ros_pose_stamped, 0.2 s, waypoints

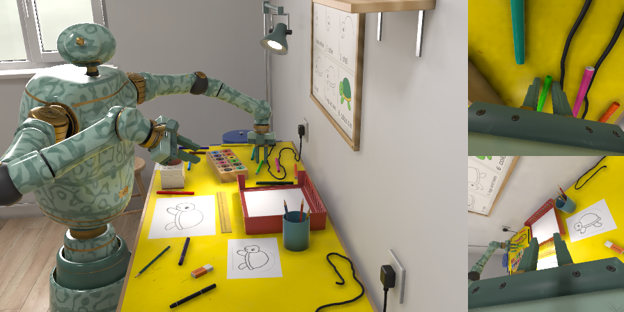R 503 -208 333, 55 64 -54, 26 -75 -61, 27. L 478 582 15, 1 -17 -99, 100 8 0, 22. Base. Camera 970 -1340 769, -28 89 -35, 96 29 -4
right_pose: {position: {x: 0.5032, y: -0.2080, z: 0.3326}, orientation: {x: -0.879, y: -0.017, z: -0.318, w: 0.355}}
right_gripper: {position: 0.0274}
left_pose: {position: {x: 0.4776, y: 0.5820, z: 0.0146}, orientation: {x: 0.677, y: 0.731, z: -0.058, w: 0.061}}
left_gripper: {position: 0.0217}
base: {forward: 0.0000, left: 0.0000, turn_left: 0.000}

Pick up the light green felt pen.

right_pose: {position: {x: 0.5033, y: -0.2078, z: 0.3326}, orientation: {x: -0.879, y: -0.017, z: -0.318, w: 0.355}}
left_pose: {position: {x: 0.4780, y: 0.5821, z: 0.0140}, orientation: {x: 0.677, y: 0.731, z: -0.061, w: 0.065}}
left_gripper: {position: 0.0000}
base: {forward: 0.0000, left: 0.0001, turn_left: 0.000}
